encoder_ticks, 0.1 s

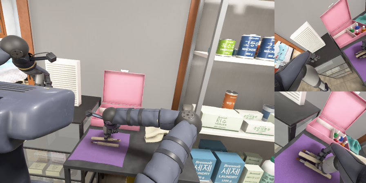R joints 120 40 -112 116 72 -68 92, 536 -120 34, 2 14 -99, 99 -15 0, 7, tips 14 35 125, 24 57 126, 6 58 125, -10 42 56, -22 41 51. L joints 134 38 -86 96 97 -98 59, 482 147 287, 0 0 -100, -100 0 0, 96, tips 15 12 123, 21 -106 124, 4 -106 125, -13 -107 122, -28 -104 102. Torso joints 452. Base. Camera -154 -187 545, 94 -10 -33, -7 -99 9
3412,2508,775,3368,2871,1276,3092,7,14,35,125,24,57,126,6,58,125,-10,42,56,-22,41,51,3576,2484,1067,3146,3148,938,2717,96,15,12,123,21,-106,124,4,-106,125,-13,-107,122,-28,-104,102,452,0,0,2048

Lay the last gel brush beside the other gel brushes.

3408,2499,772,3370,2860,1261,3130,0,17,50,119,22,49,123,6,52,122,-10,42,57,-21,41,52,3576,2484,1067,3146,3148,938,2717,96,15,12,123,21,-106,124,4,-106,125,-13,-107,122,-28,-104,102,452,0,0,2048
